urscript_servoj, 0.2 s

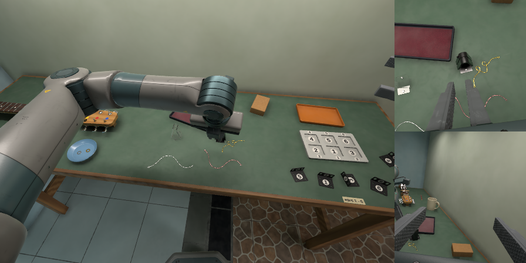R joints -4 54 44 111 122 -69 135, 500 -469 312, 65 75 -7, 76 -65 7, 128. L joints 81 9 -85 119 -119 99 91, 515 -76 84, 38 -9 -92, -25 -97 -1, 20. Torso joints 635. Camera 131 -5 557, 65 -2 -76, -3 -100 0
servoj([-0.0695, 0.9412, 0.7653, 1.9306, 2.1370, -1.2099, 2.3537]) # right
rq_move(0) # right
servoj([1.4110, 0.1619, -1.4862, 2.0767, -2.0846, 1.7225, 1.5853]) # left
rq_move(214) # left
set_torso([0.635])

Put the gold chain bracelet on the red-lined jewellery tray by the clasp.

servoj([-0.0684, 0.9433, 0.7654, 1.9311, 2.1377, -1.2090, 2.3562]) # right
servoj([1.3780, 0.1130, -1.5482, 2.0403, -2.1423, 1.6780, 1.6150]) # left
set_torso([0.634])
